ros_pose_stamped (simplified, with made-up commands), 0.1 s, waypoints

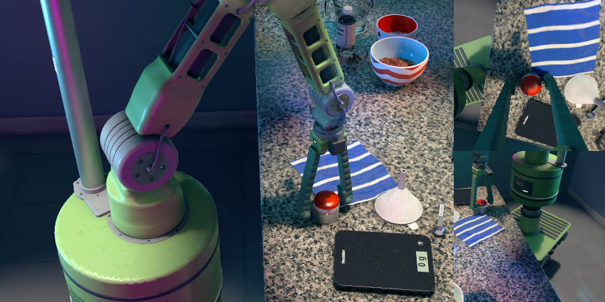R 498 -61 956, -1 0 -100, 99 -15 -1, 90. Camera -361 -1069 2232, 39 66 -64, 84 -54 -4
pose: {position: {x: 0.4977, y: -0.0613, z: 0.9557}, orientation: {x: -0.759, y: -0.651, z: 0.003, w: 0.001}}
gripper: {position: 0.0904}

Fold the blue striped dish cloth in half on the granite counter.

pose: {position: {x: 0.4978, y: -0.0614, z: 0.9433}, orientation: {x: -0.759, y: -0.651, z: 0.001, w: 0.000}}
